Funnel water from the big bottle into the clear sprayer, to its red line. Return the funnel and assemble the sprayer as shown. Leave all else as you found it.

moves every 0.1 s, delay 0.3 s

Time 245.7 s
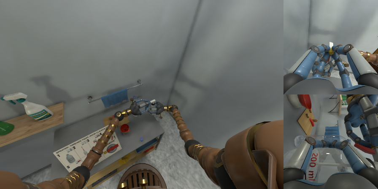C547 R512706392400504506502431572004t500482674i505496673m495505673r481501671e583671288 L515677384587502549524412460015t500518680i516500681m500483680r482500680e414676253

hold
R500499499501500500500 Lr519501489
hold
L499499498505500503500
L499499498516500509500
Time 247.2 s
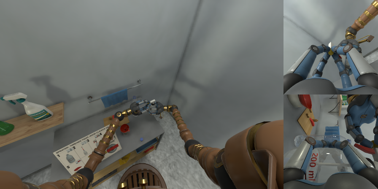C547 R512706392400504506502430572004t500482674i505496673m495505673r481502671e583671288 L515676384587502549549515414013t500516679i515499679m499484678r483501679e419677250

L499499498540501522500
L499499498541501522500e501500501
L500499498541501522500
L500499498540500522500e500500501
L499499497540500522500
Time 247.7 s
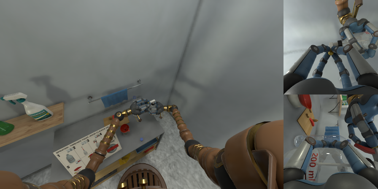C547 R512706392400504506502430572004t500482674i505496673m495505673r481502671e583671288 L515676384587502549527581449013t500516679i515500679m499484678r483500679e422678250

L499499497540501523500i483503490m502516490r519499489
L499499498540501522500e499499502
L499499498540500522500
L499500498540500522500e499500501
L499499498540501522500
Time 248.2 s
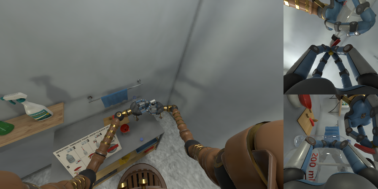C547 R512706392400504506502430572004t500482674i505496673m495505673r481502671e583671288 L515676383587502549481593530012t500516679i515500679m500484678r483500679e423678249

L499499498540501522500
L499499498537501520500e500499502
L499500498531500517500
L499500498521500512500
L499499498509500505500
